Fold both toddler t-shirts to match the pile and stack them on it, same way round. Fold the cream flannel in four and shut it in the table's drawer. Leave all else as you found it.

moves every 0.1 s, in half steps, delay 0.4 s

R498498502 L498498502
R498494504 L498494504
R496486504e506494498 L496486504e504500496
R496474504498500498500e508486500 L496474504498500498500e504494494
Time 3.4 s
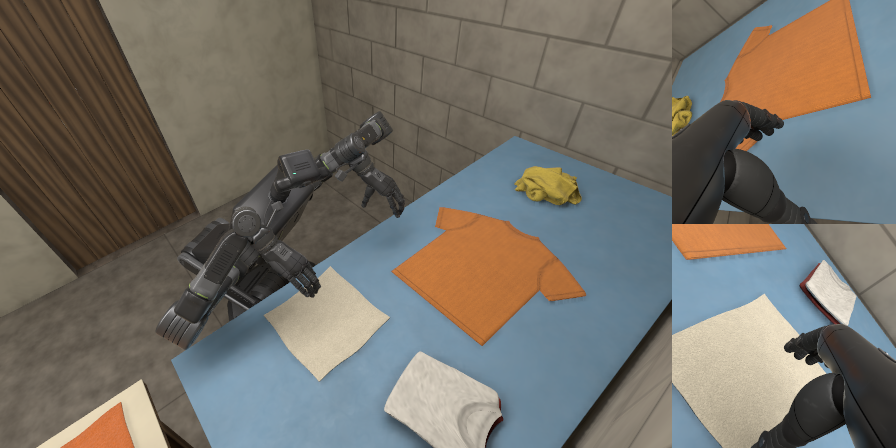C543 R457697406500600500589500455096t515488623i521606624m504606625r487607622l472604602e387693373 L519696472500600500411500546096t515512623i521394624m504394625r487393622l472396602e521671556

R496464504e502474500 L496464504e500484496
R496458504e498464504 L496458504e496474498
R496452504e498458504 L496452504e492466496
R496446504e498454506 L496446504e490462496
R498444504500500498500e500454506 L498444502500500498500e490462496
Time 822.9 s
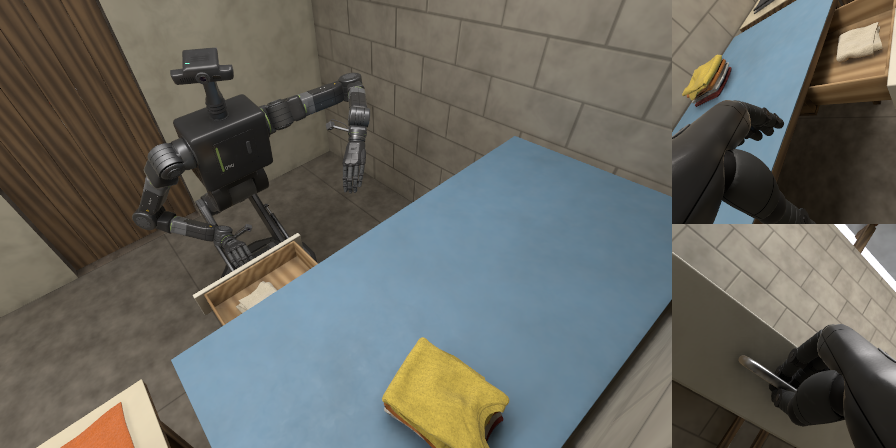C543 R401751466554547430530412464000t514543623i521550624m504547624r488549622l472557609e293728519 L495698515497599486521514597096t515513623i521394624m504394625r487393622l472397603e501659621

R525496469
R525496467502500498500
R525496467
R525494467
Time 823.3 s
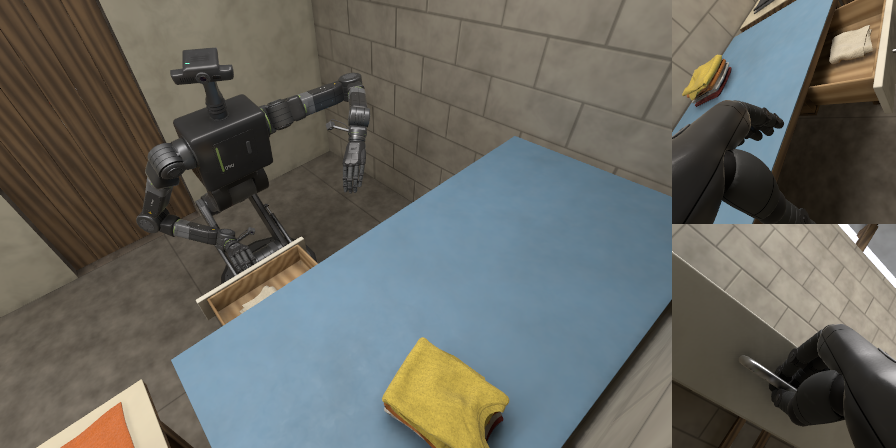C543 R405751461554547430530412464000t514543623i521550624m504547624r488549621l472557609e297731517 L495698515497599486521514597096t515513623i521394624m504394625r487393622l472397603e501659621

R525494467
R525496467 L500498498
R525496467
R525494467
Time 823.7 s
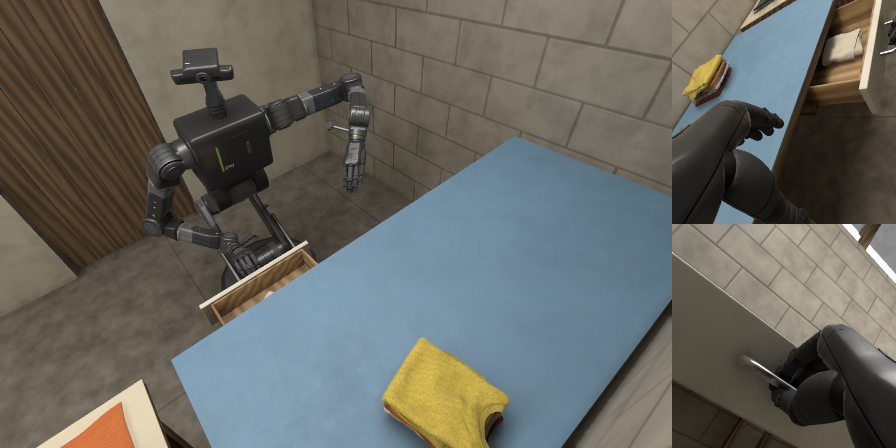C543 R410751455554547430529412464000t514543623i521550624m504547624r488549621l472557609e302734515 L495698515497599486521514597096t515513623i521394624m504394625r487393622l472397603e501659621

R525494467
R525494467
R523494467
R523494467
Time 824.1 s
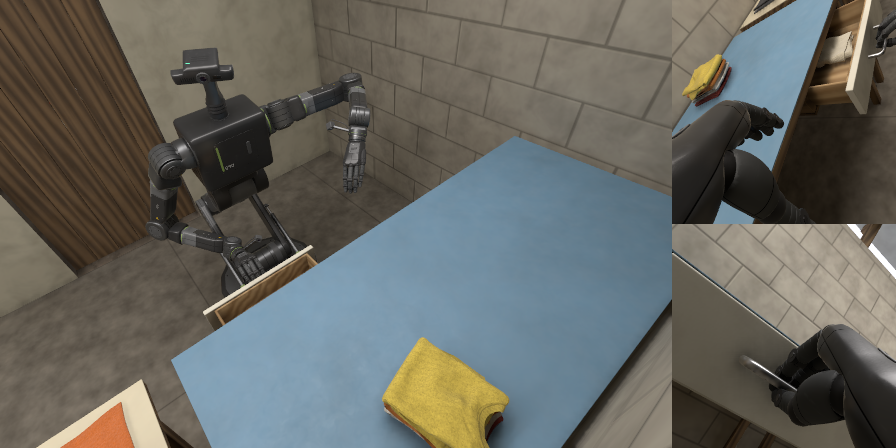C543 R414751449554547430529412464000t514543623i521550624m504547624r488549621l472557609e307736512 L495698515497599486521514597096t515513623i521394624m504394625r487393622l472397603e501659621

R523494469
R521494469r500498499
R519494471502500498500
R519494473
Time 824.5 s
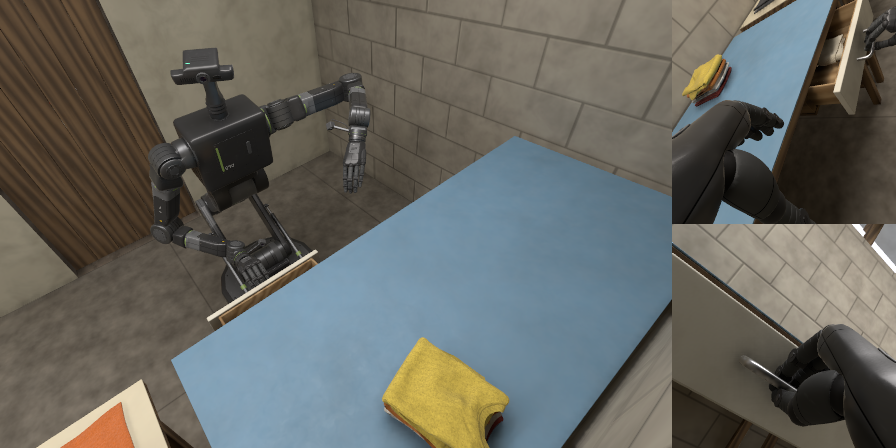C543 R419751442554547430529412464000t514543623i521550624m504547624r488549621l472557609e312739508 L495698514497599486521514597096t515513623i521394624m504394625r487393622l472397603e501659621

R519494475
R517496475
R515496478
R513494480
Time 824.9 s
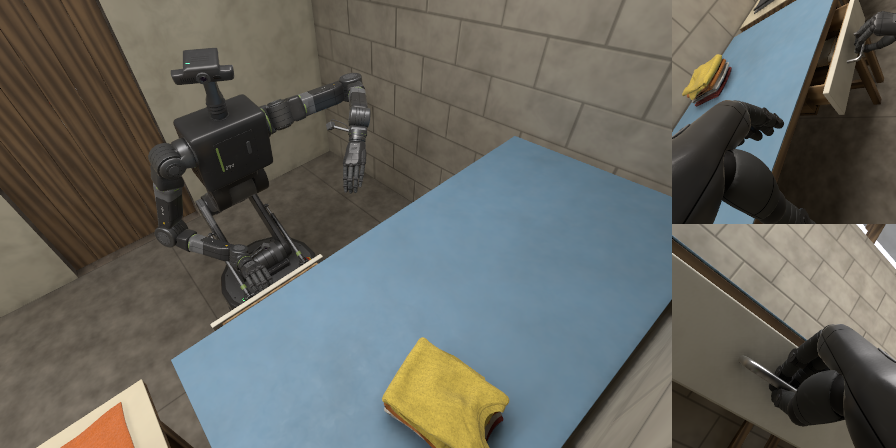C543 R423751438555547430529412464000t514543623i521550624m504547624r488549621l472557609e316740505 L495698514496599486521514597096t515513623i521394624m504394625r487393622l472397603e501659621

R513494482
R511494482
R509494484
R508494488
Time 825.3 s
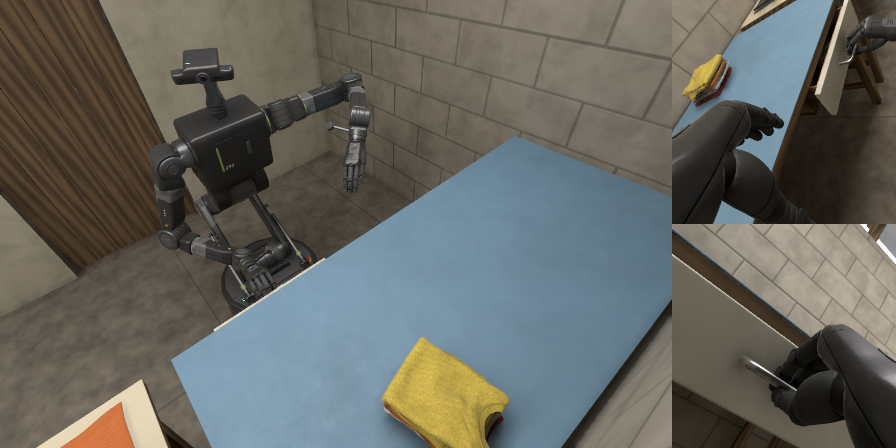C543 R427751433555547430529411464000t514543623i521550624m504547624r488549621l472557609e320741502 L495698514496599486521514597096t515513623i521394624m504394625r487393622l472397603e501659621

R504494492
hold
hold
hold
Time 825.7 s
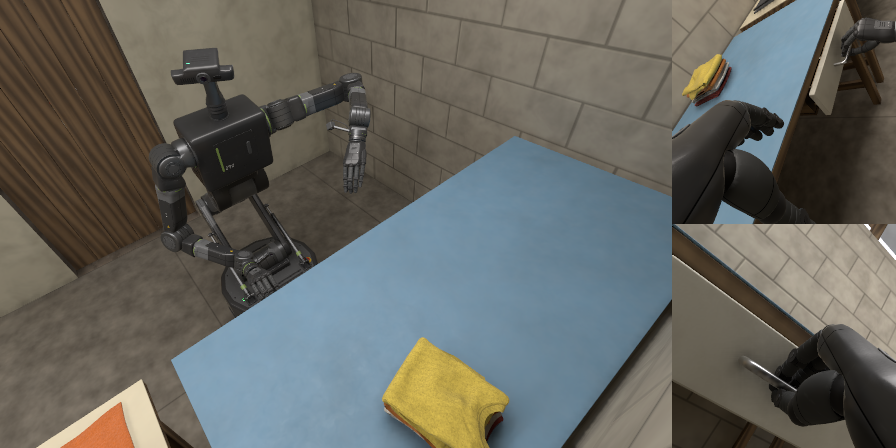C543 R429751430555547431529412463000t514543623i521550624m504547624r488549621l472557609e323741500 L496698514496599486521514597096t515513623i521394624m504394625r487393622l472397603e501659621

R500494498
R502494496
R502494494
R504494492
R504494492
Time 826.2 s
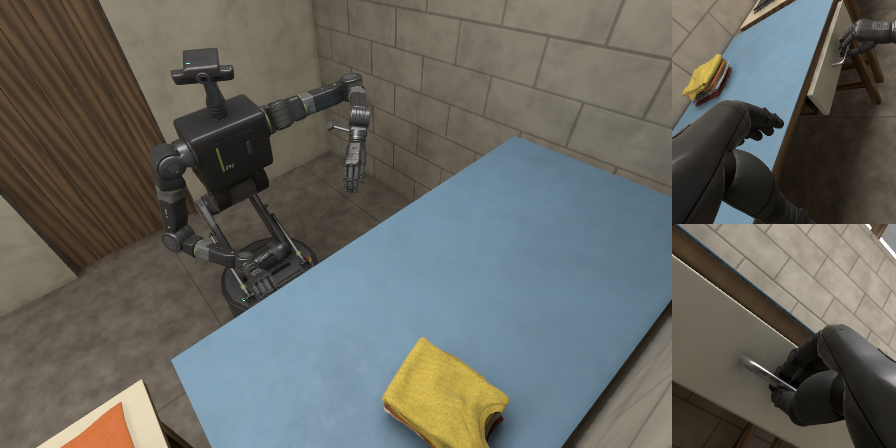C543 R430751429555547431529412463000t514543623i521550624m504547624r488549621l472557609e323741500 L496698514496599486521514597096t515513623i521394624m504394625r487393622l472397603e501659621

R504494492
R504494492
R504494492
R504494492
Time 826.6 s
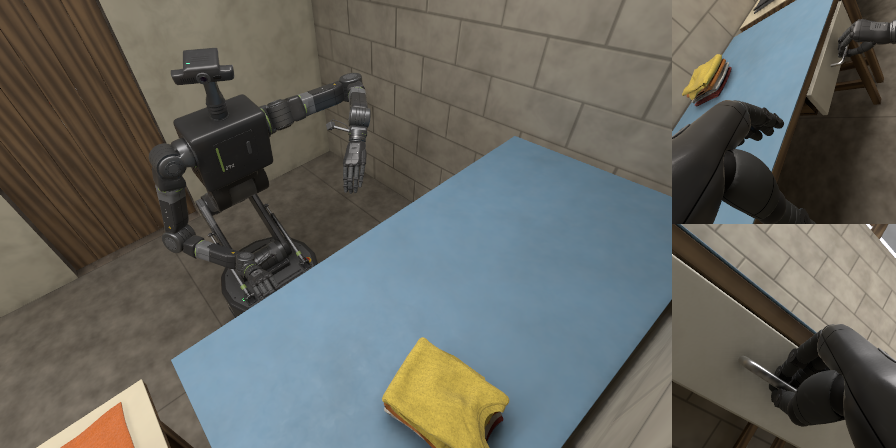C543 R431751428555547431529412463000t514543623i521550624m504547624r488549621l472557609e324741499 L496698514496599486521514597096t515513623i521394624m504394625r487393622l472397603e501659621

R504494492
R504494492
R504494492
R504494492
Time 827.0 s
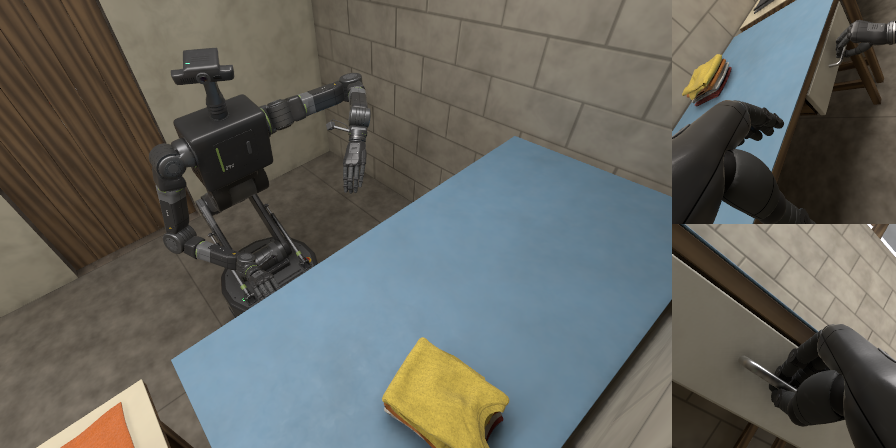C543 R432751427555547431529412464000t514543623i521550624m504547624r488549621l472557609e325742498 L496698514496599486521514597096t515513623i521394624m504394625r487393622l472397603e501659621

R504494490
R504494490502502498500
R504494492r500498499
R504492492
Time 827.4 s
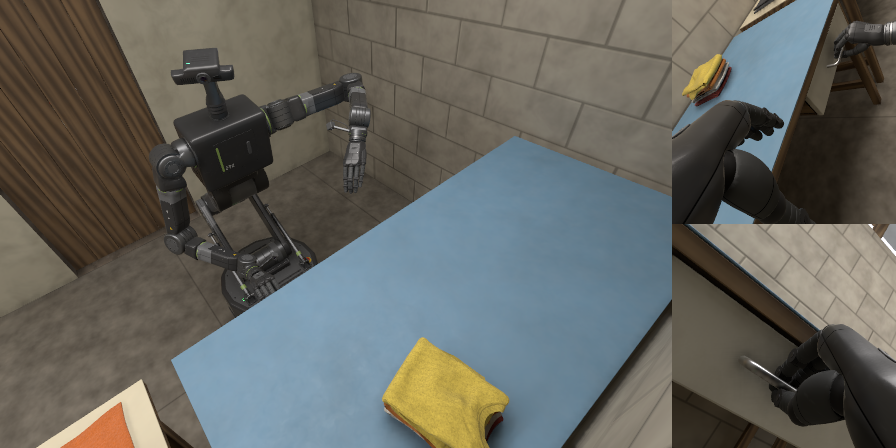C543 R433751426555547431529412464000t514543623i521550624m504547624r488549621l472557609e327742497 L496698514496599486521514597096t515513623i521394624m504394625r487393622l472397603e501659621

R504492492
R504492492r500499500
hold
R498498500
